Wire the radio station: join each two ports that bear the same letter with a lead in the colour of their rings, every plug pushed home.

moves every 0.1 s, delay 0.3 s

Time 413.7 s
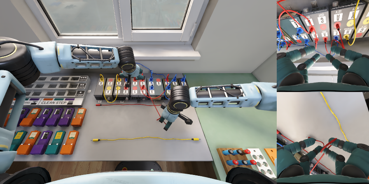C553 R536637300500600501437501422028t519476609i519520609m481502627r481490631e605556279 L493610357510588547402501518032t519524609i519476609m481484631r481516631e422541296 E500553

R494507494
hold
hold
hold
hold
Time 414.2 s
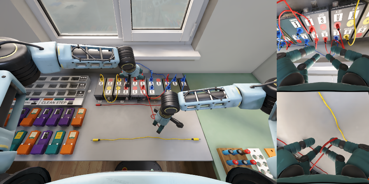C553 R529643299500600501437501422030t519476609i519522609m481501627r481490631e599560284 L493610357510588547402501518032t519524609i519476609m481484631r481516631e422541296 E500553

R500500497
R499500501
R498499507
R496498513
R495498516
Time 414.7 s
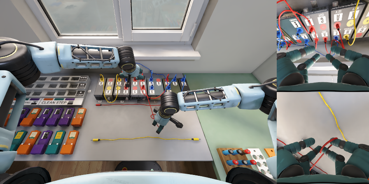C553 R529643299500600501437501422030t519476609i519522609m481501627r481490631e599560284 L493610357510588547402501518032t519524609i519476609m481484631r481516631e422541296 E500553

R495498517
R496498515
R497498510
R498498505
R499499502
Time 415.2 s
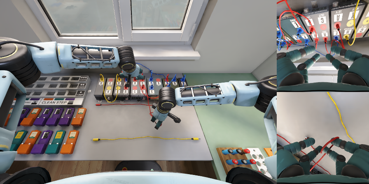C553 R527643305500600500438500421032t519476609i519524609m481506629r481492631e597560287 L493610358510588547402501518032t519524609i519476609m481484631r481516631e422541297 E500553

hold
hold
hold
Rm500509502r500491501
Rm500516502r500485501
Rm500523504r500477504
